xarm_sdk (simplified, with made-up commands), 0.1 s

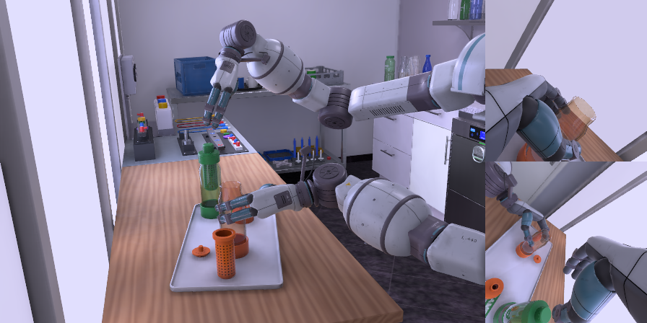R 695 -582 314, 27 -20 -94, 58 81 0, 64, tips 21 16 153, 30 100 155, 6 100 154. L 758 -370 132, 47 -81 -34, -87 -49 -3, 56, tips 24 -18 153, 31 -94 155, 6 -96 155. Camera 1197 619 576, -41 -86 -29, -89 45 -5
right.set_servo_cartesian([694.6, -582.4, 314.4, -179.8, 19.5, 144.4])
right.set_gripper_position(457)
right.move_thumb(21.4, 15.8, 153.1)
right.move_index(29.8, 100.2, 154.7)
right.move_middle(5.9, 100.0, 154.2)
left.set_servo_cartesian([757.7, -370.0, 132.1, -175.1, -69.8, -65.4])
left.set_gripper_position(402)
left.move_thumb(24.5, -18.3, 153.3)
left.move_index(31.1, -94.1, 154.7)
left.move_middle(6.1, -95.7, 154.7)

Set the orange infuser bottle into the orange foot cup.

right.set_servo_cartesian([695.3, -582.7, 313.4, -180.0, 19.4, 144.3])
right.set_gripper_position(459)
right.move_thumb(21.5, 15.1, 153.1)
right.move_index(29.7, 100.5, 154.7)
right.move_middle(5.9, 100.1, 154.3)
left.set_servo_cartesian([757.5, -370.1, 113.9, -176.4, -69.3, -64.1])
left.set_gripper_position(296)
left.move_thumb(24.4, -55.1, 145.1)
left.move_index(29.7, -69.4, 149.3)
left.move_middle(5.8, -81.6, 151.4)
